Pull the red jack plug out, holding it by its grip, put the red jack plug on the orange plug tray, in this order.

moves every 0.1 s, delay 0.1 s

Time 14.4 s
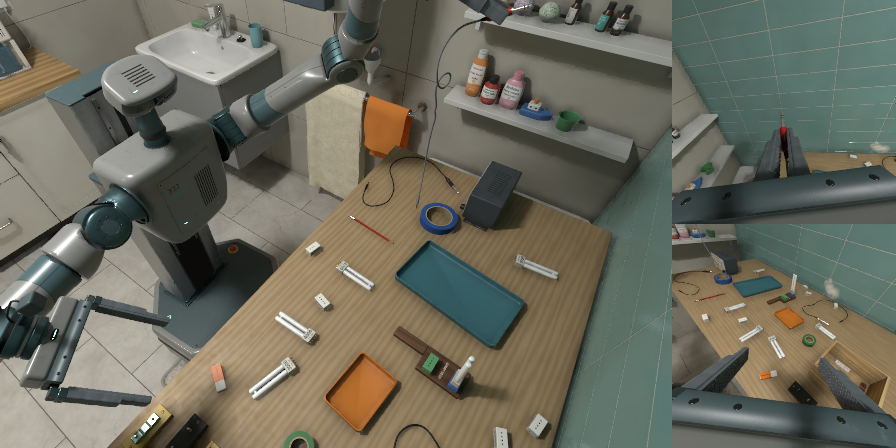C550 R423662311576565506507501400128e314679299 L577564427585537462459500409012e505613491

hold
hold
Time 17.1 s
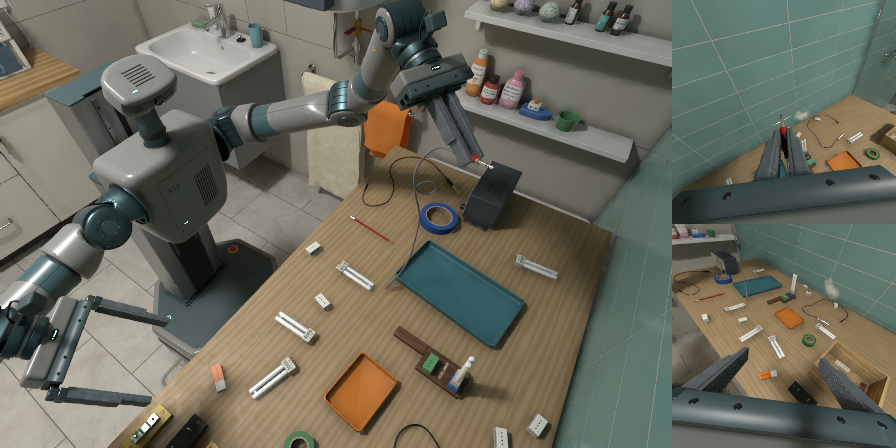C550 R423662311576565506507501400128e314679299 L555604365541554427412503453012e510635463

L466565456507509504500e501537472
L466565456507508504500e498536470
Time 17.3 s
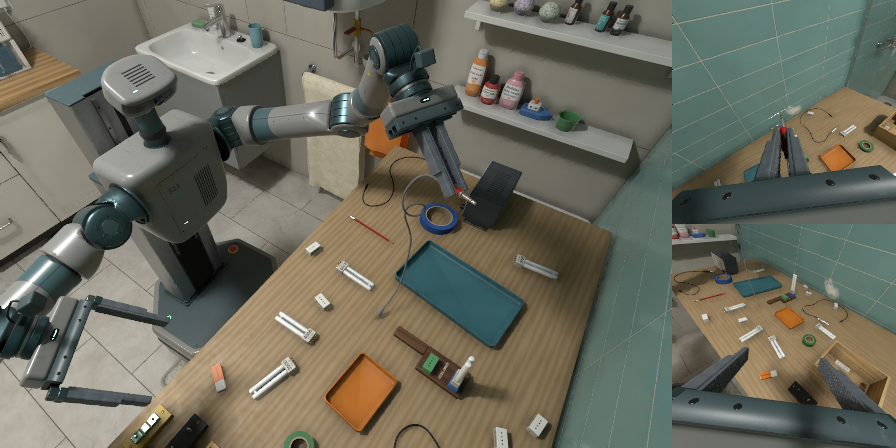C550 R423662311576565506507501400128e314679299 L549615357536558427410503457012e510641459

L466565456507508503500e495536468
L466565456507508503500e493533470
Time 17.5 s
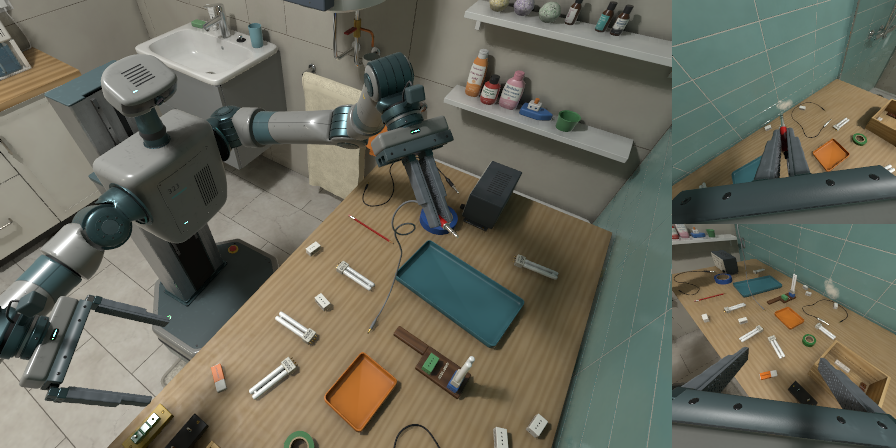C550 R423662311576565506507501400128e314679299 L544626349532562428408503462012e510647454

L467565457507508503500e491532470
L467565459507508503500
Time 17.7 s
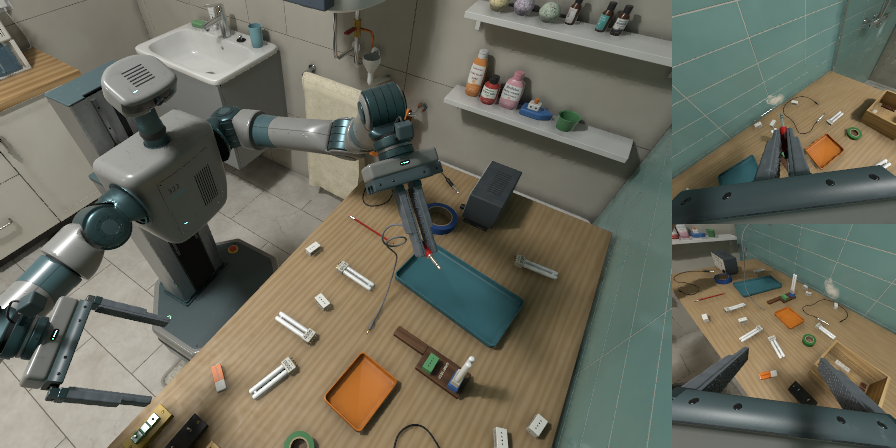C550 R423662311576565506507501400128e313679299 L538637342527565429406503466012e508653449

L469566460507508503500
L470567462506508503500
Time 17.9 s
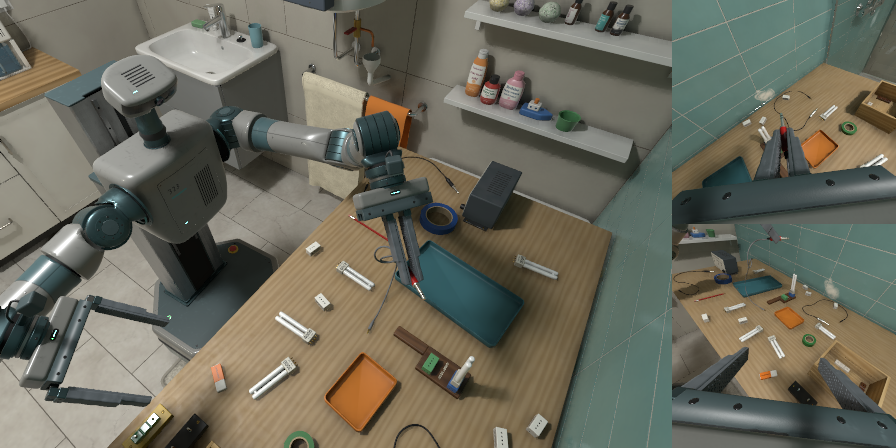C550 R423662311576565506507501400128e313679299 L533648335523568431404503471012e507658445

L471569463506508503500
L471569465506508502500
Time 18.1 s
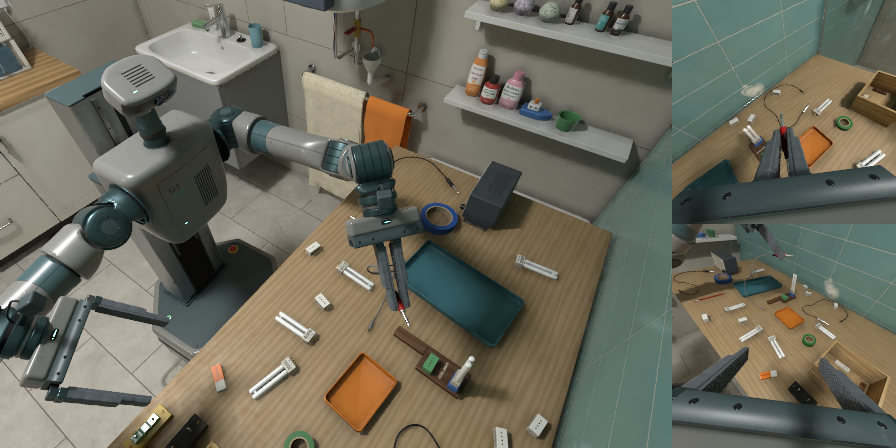C550 R423662311576565506507501400128e313679299 L528659328519571433403502475012e505663441

L473569467506508502500
L474568469506508502500
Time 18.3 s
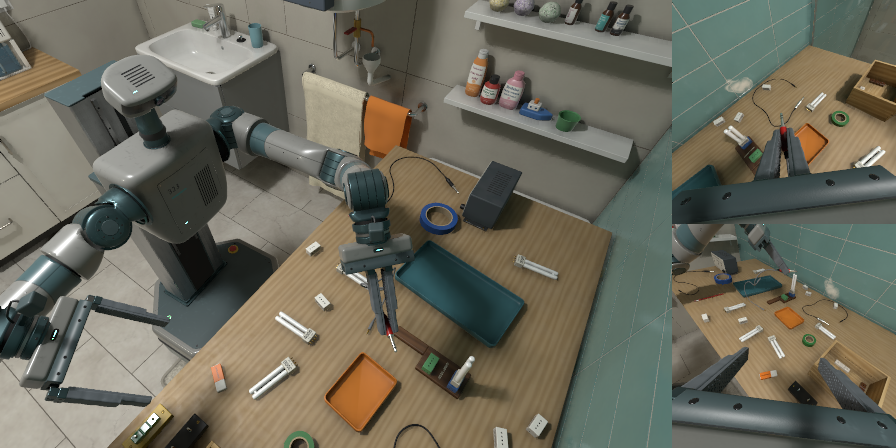C550 R423662311576565506507501400128e313679299 L523671322515574435402502480012e502668437

L477562473506507503500e480525474
L481554477505506502500e480523476
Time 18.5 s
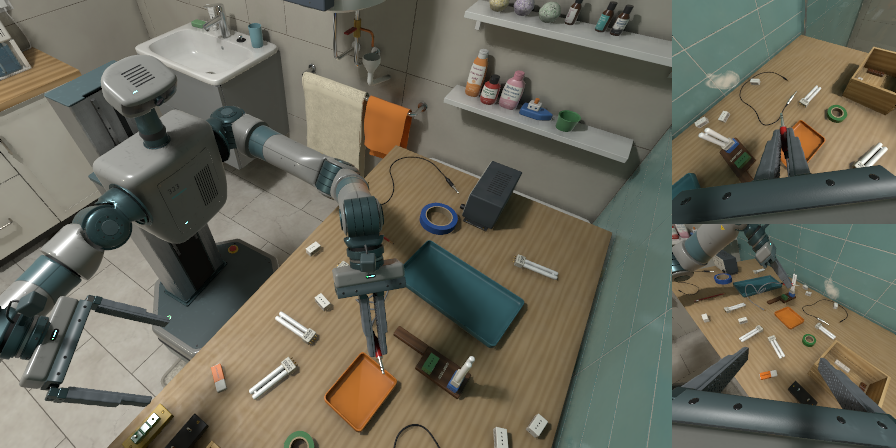C550 R423662311576565506507501400128e313679299 L519682317511577437401501484012e499672433

L486541484504504501500
L490529489503503501500
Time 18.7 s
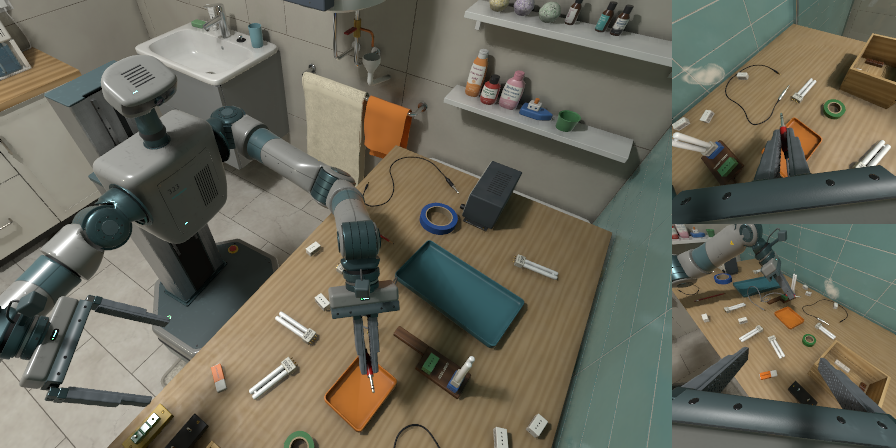C550 R423662311576565506507501400128e313679299 L516691313508579439401500488012e496676429

L495516495
hold
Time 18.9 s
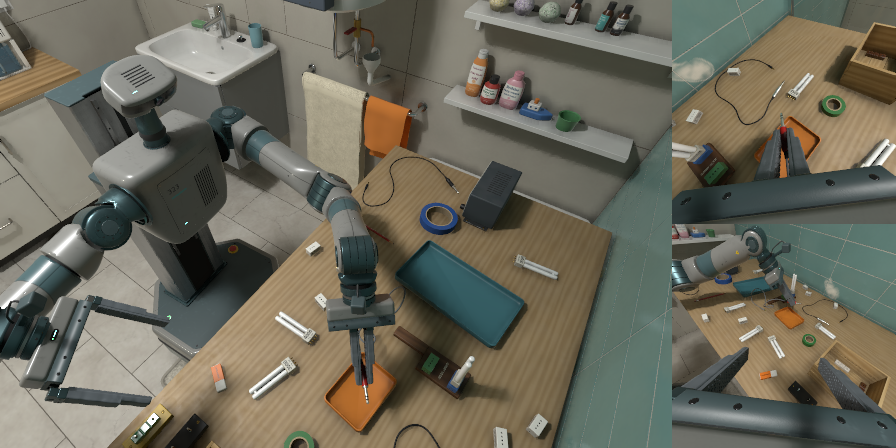C550 R423662311576565506507501400128e313679299 L515696311506580440401500489012e495677428

hold
hold
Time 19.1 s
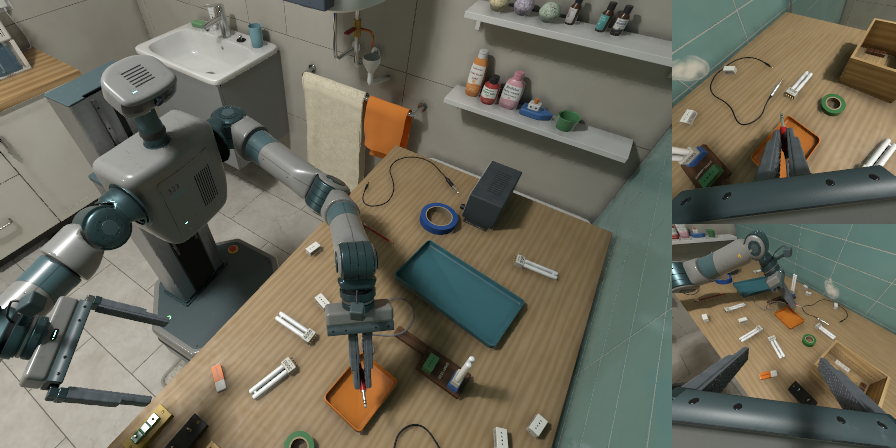C550 R423662311576565506507501400128e313679299 L514697310506580440401500490012e495677428

hold
hold
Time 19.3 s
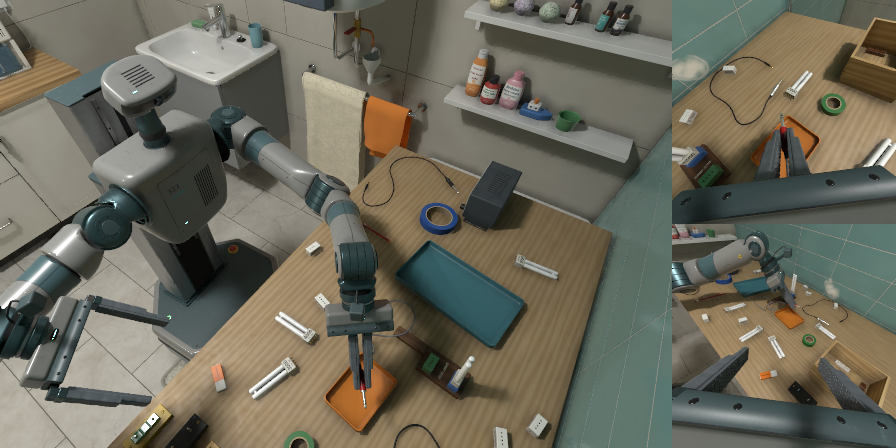C550 R423662311576565506507501400128e313679299 L514697310506580440401500490012e495677428

hold
hold
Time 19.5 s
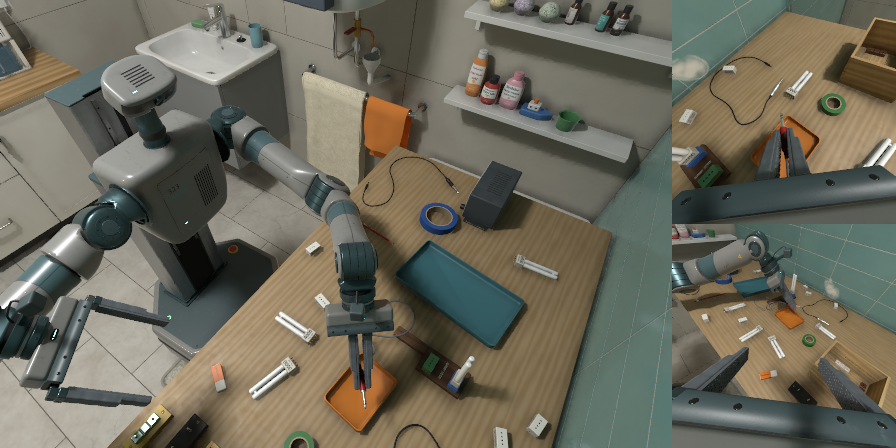C550 R423662311576565506507501400128e313679299 L514697310506580440401500490012e495677428

hold
hold
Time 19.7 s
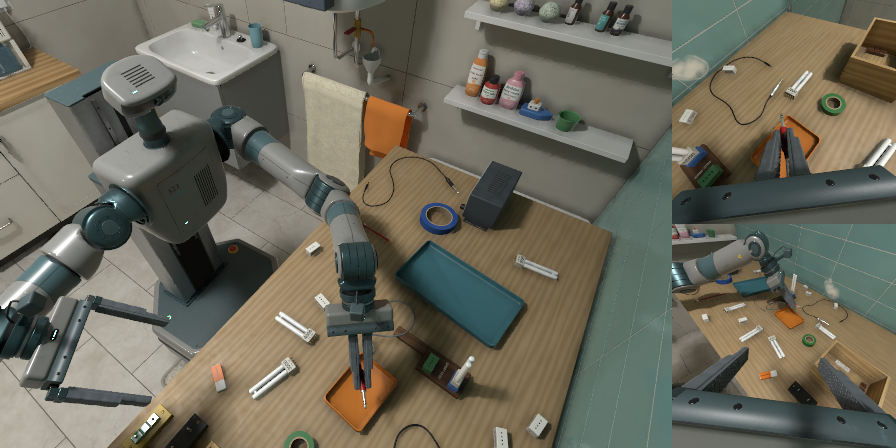C550 R423662311576565506507501400128e313679299 L514697310506580440401500490012e495677428

hold
hold
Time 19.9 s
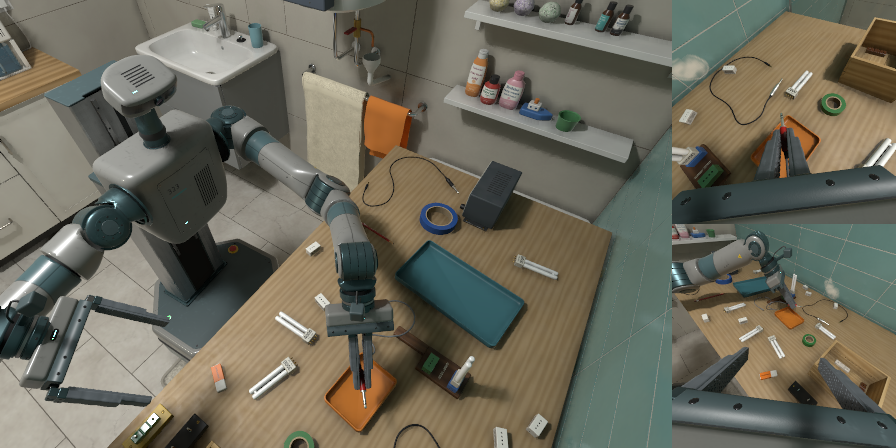C550 R423662311576565506507501400128e313679299 L514697310506580440401500490012e495677428

hold
hold
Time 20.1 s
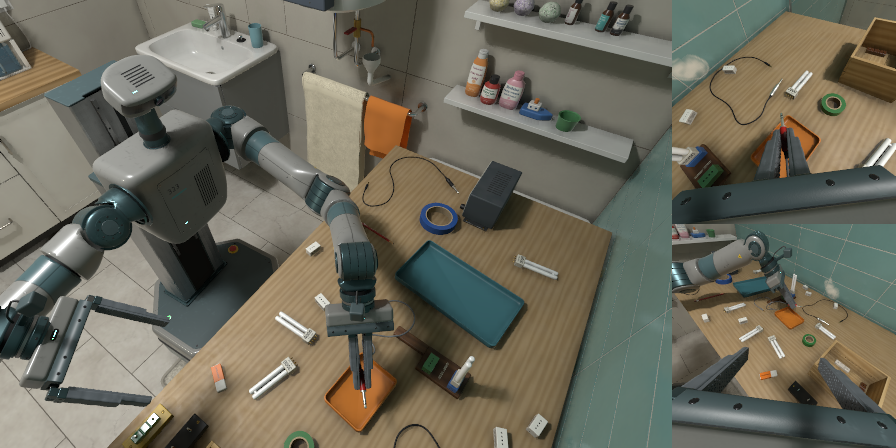C550 R423662311576565506507501400128e313679299 L514697310506580440401500490012e495677428

hold
hold
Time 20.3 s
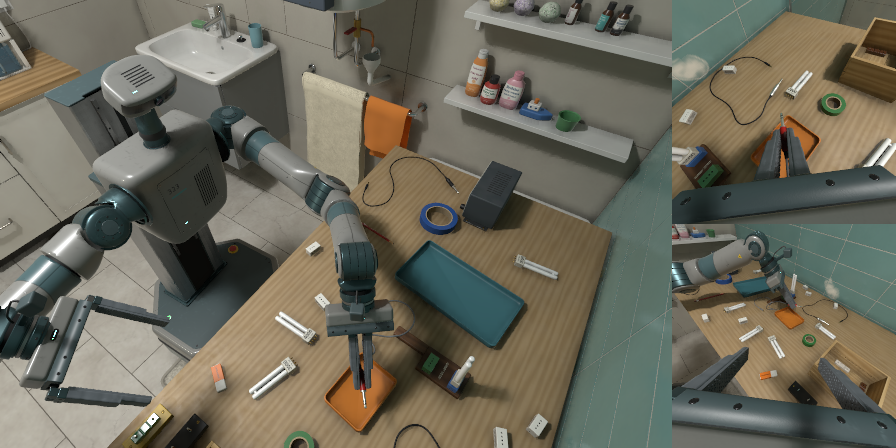C550 R423662311576565506507501400128e313679299 L514697310506580440401500490012e495677428

hold
hold
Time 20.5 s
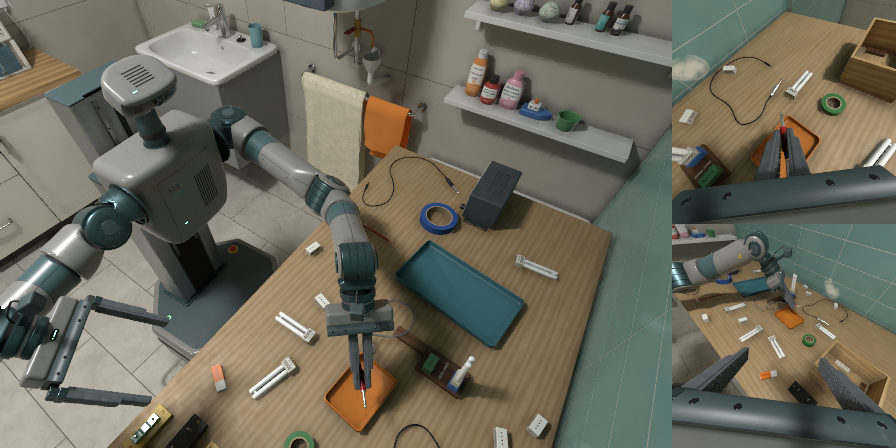C550 R423662311576565506507501400128e313679299 L514697310506580440401500490012e495677428

hold
L500508503
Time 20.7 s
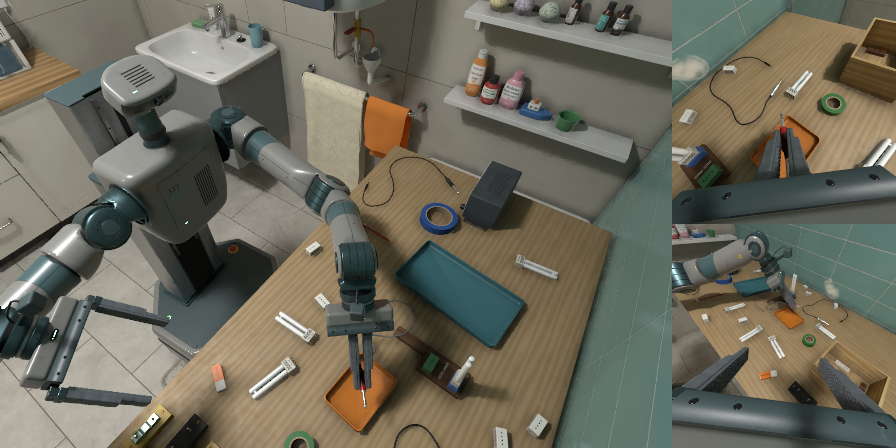C550 R423662311576565506507501400128e313679299 L514697310506580440401500490012e495677428

L501517504
L503527506
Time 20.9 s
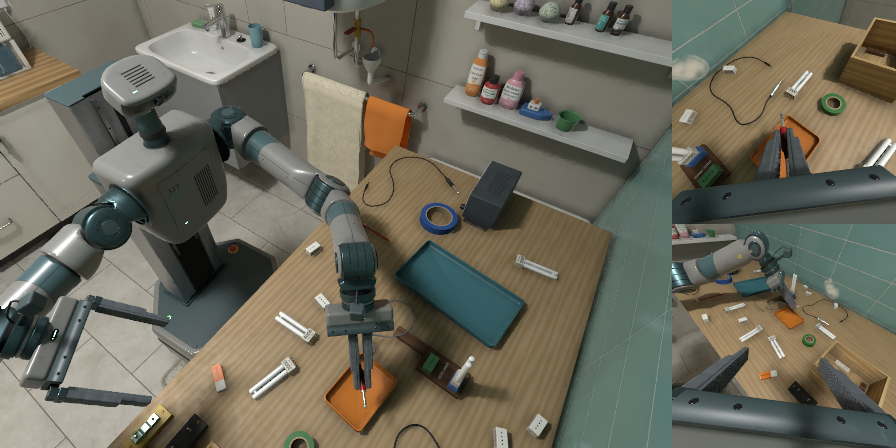C550 R422662311576565506507501400128e313679299 L514699311506580440401500490012e495679428

L503531506
L502531505501500500500
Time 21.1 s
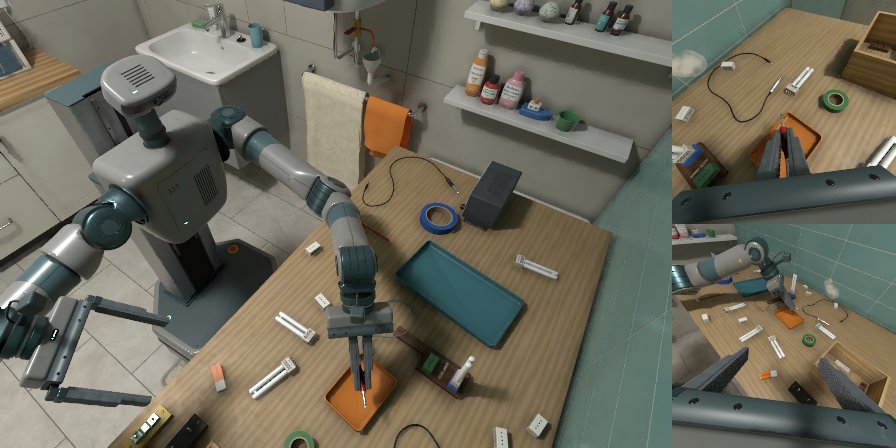C550 R423662311576565506507501400128e313679299 L515703311506580440401500489012e496682430

L501529504
L500525503
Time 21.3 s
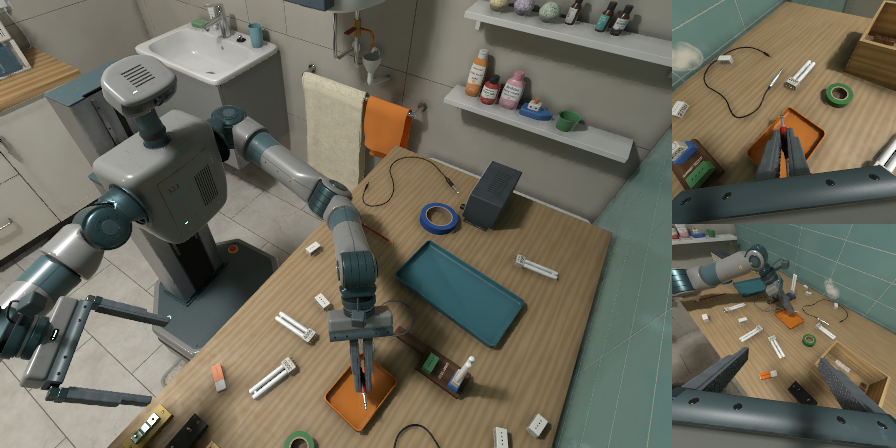C550 R423662311576565506507501400128e313679299 L515709312506580441401500489012e497685431

L500521502
L500513501
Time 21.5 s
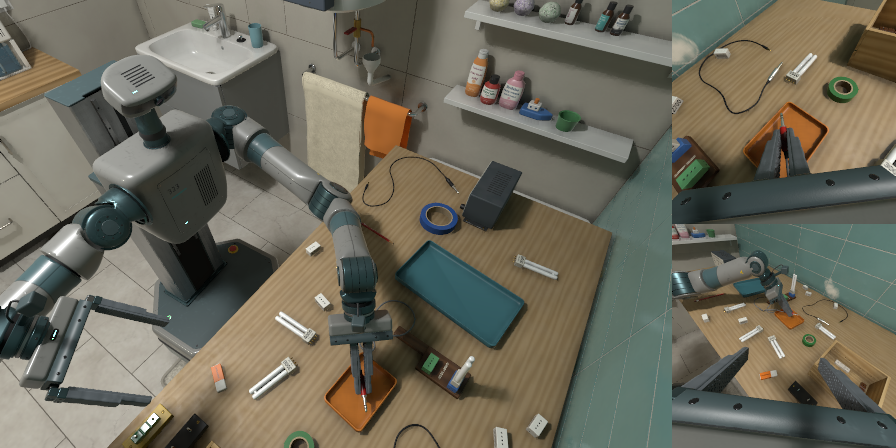C550 R423662311576565506507501400128e313679299 L515713312506581441401500489012e497688431

hold
hold
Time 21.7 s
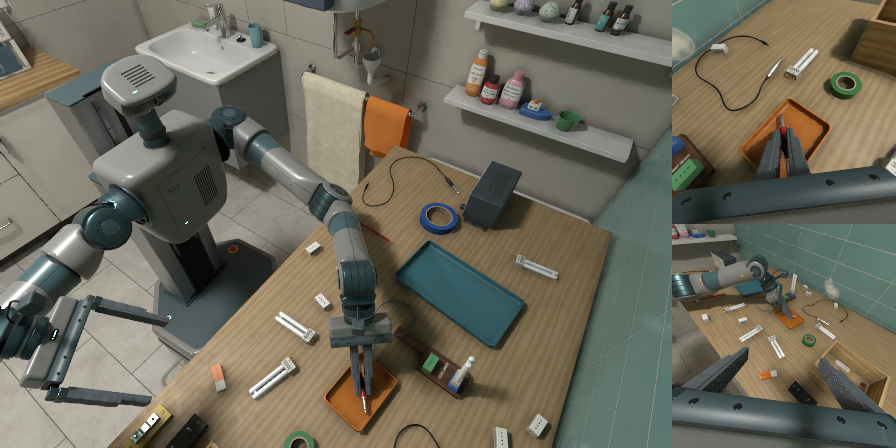C550 R423662311576565506507501400128e313679299 L516716312506581441401500489012e497689431

hold
hold
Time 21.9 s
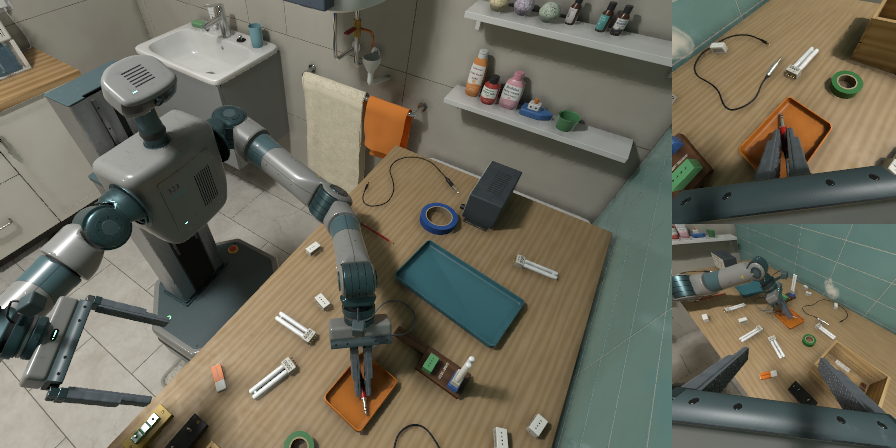C550 R423662311576565506507501400128e313679299 L516716312506581441401500489012e497689431

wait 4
L499498501500499500528
hold
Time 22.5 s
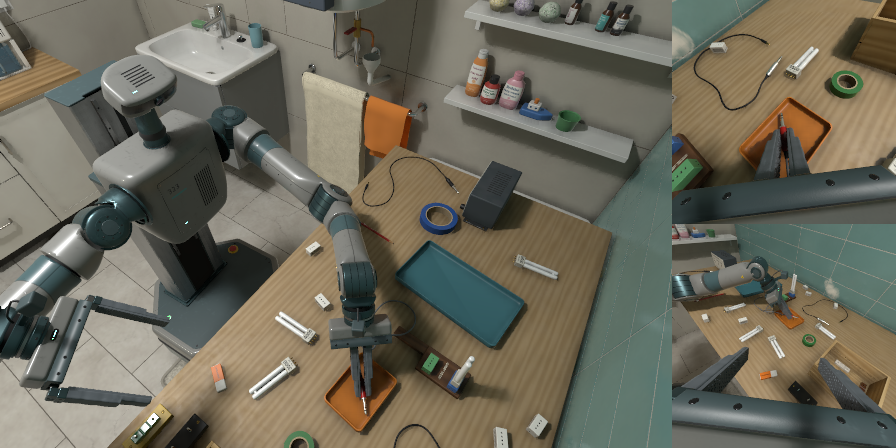C550 R423662311576565506507501400128e313679299 L516716312506581441401500489019e496689431

hold
L500498501
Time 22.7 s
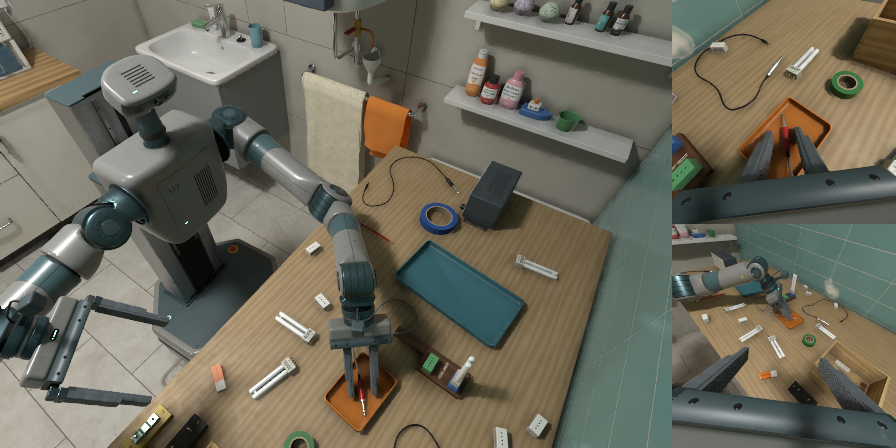C550 R423662311576565506507501400128e313679299 L515716312507581441401500489040e496689431

L500494502
L500487503
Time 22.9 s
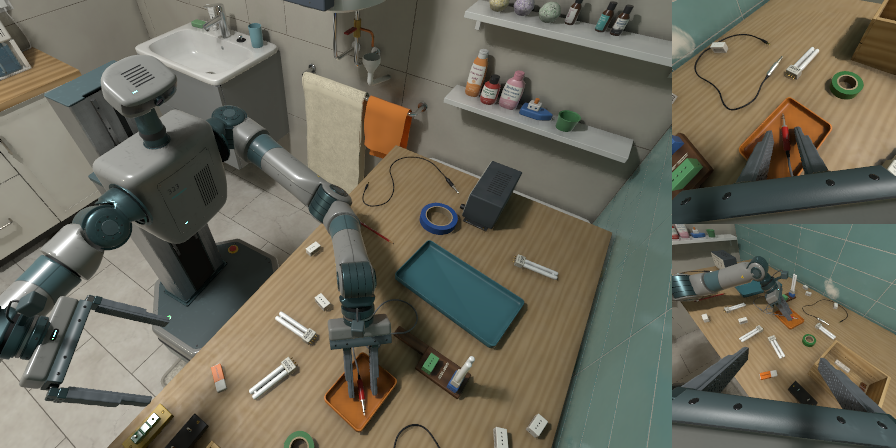C550 R423662311576565506507501400128e313679299 L516716312507581442401500489040e496689431

L499477504
L499467506
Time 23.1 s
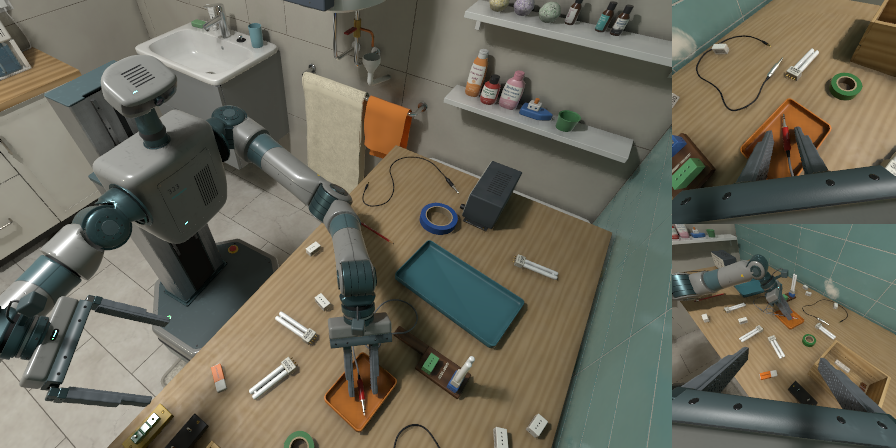C550 R423662311576565506507501400128e313679299 L516713312507581441401500489040e497687431

L499459507
L498452509
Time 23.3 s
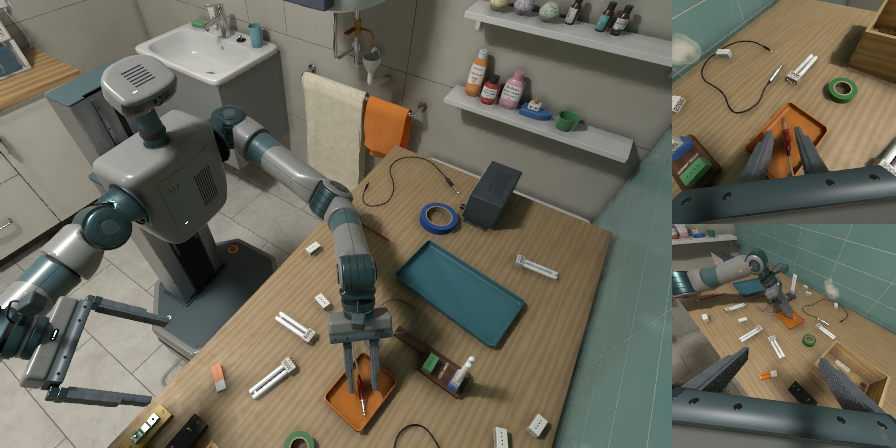C550 R423662311576565506507501400128e313679299 L516707313507581441401500488040e497683431

L498448512e501472498
L498444514
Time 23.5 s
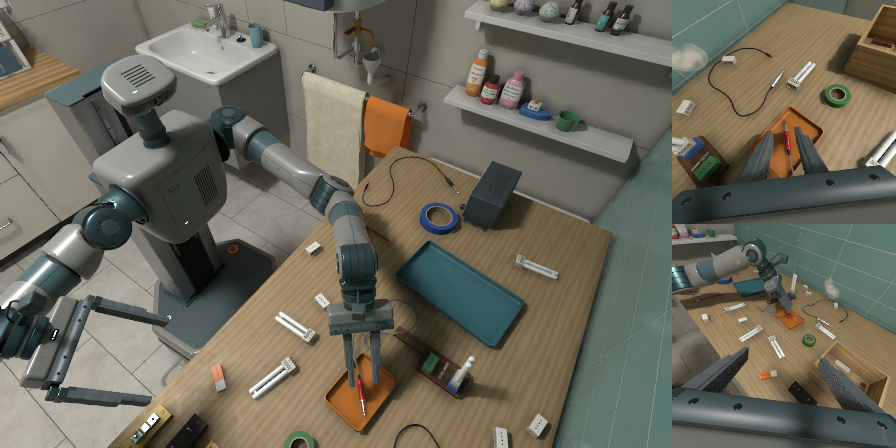C550 R423662311576565506507501400128e313679299 L515698315507581441401500488040e498679431

L498445516
L497448515
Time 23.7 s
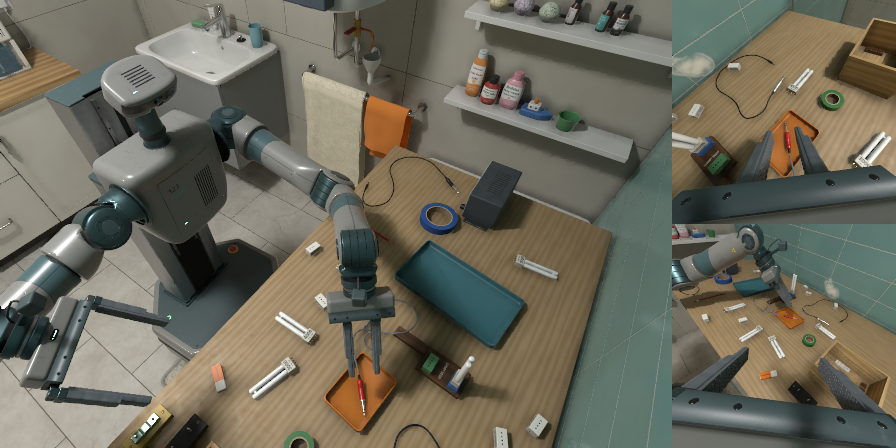C550 R423662311576565506507501400128e313679299 L515689317507581441401500488040e498674432

L498456513
L498466511
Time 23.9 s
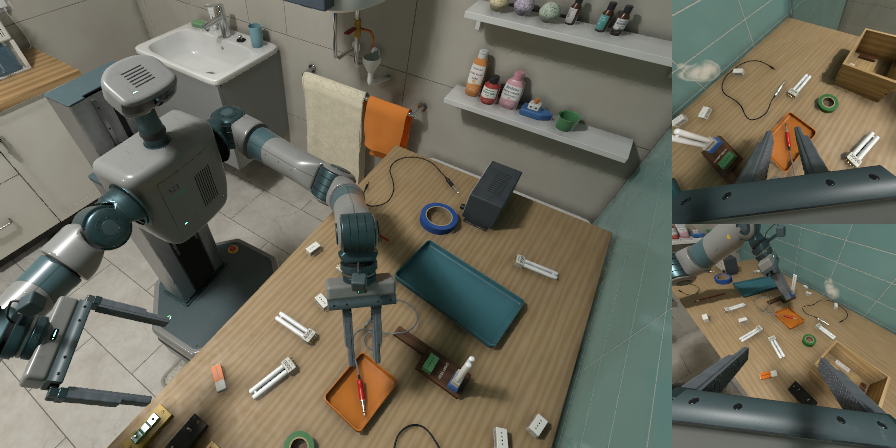C550 R423662311576565506507501400128e313679299 L515682319507581441401500489040e499669432

L499478508
L499488505
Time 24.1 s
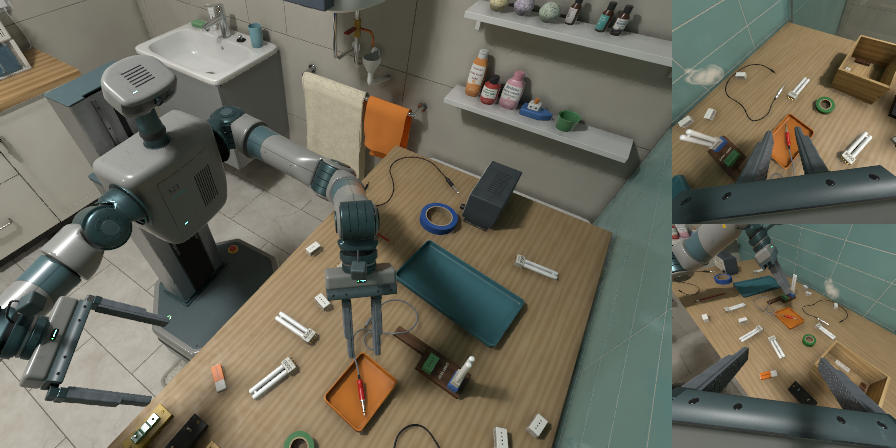C550 R423662311576565506507501400128e313679299 L515677320507581441401500488040e499666433

hold
hold
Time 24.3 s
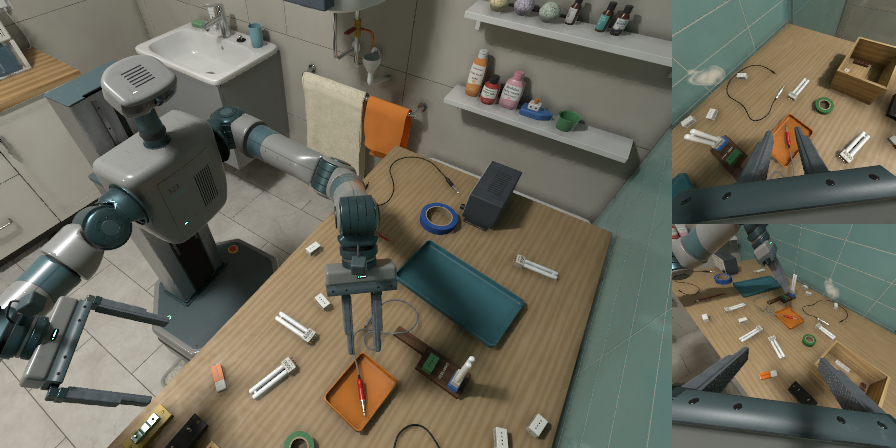C550 R423662311576565506507501400128e313679299 L515676321507581442401500488040e499665433

hold
hold
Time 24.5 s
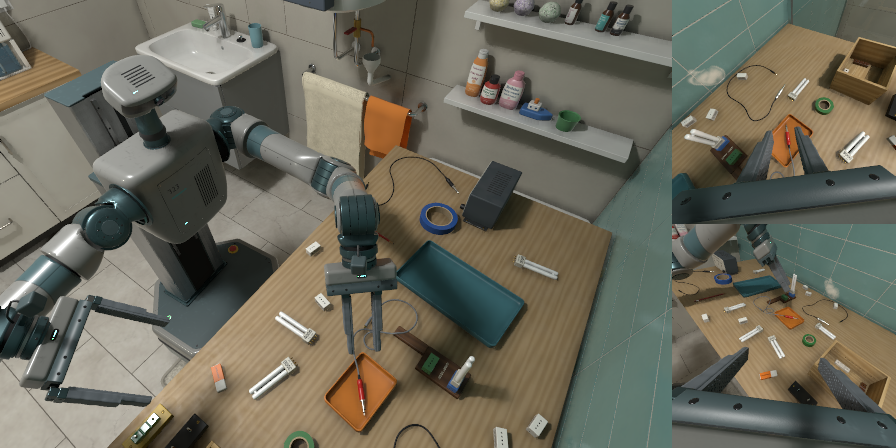C550 R423662311576565506507501400128e313679299 L514676321507581442401500488040e499665433

hold
hold
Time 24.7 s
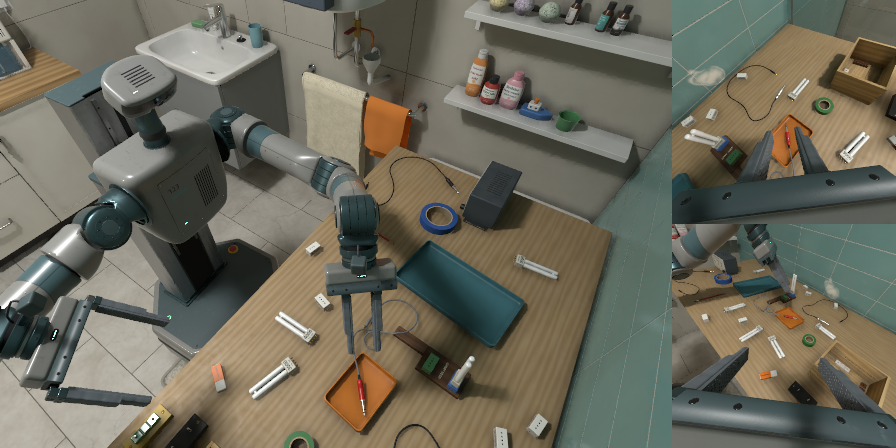C550 R423662311576565506507501400128e313679299 L514676321507581442401500488040e499665433

hold
hold
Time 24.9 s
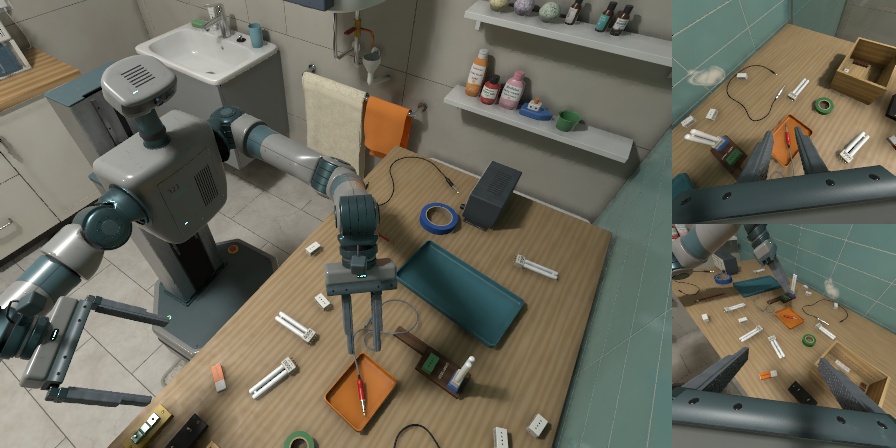C550 R423662311576565506507501400128e313679299 L514676321507581442401500488040e499665433

hold
hold
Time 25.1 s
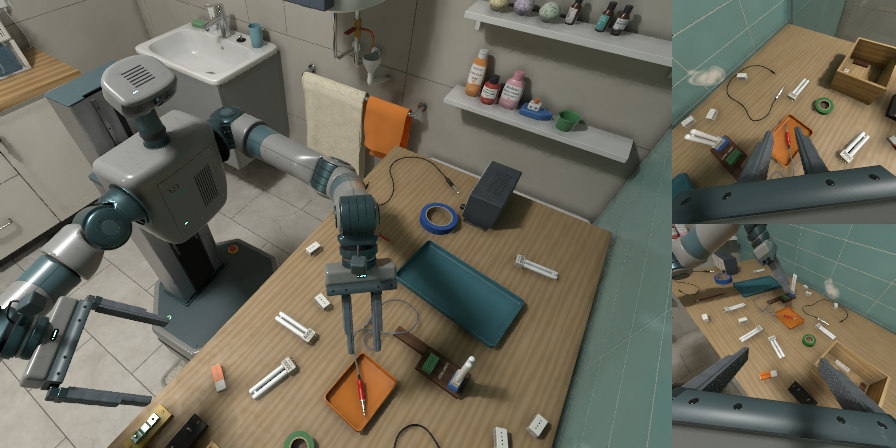C550 R423662311576565506507501400128e313679299 L514676321507581442401500488040e499665433

done
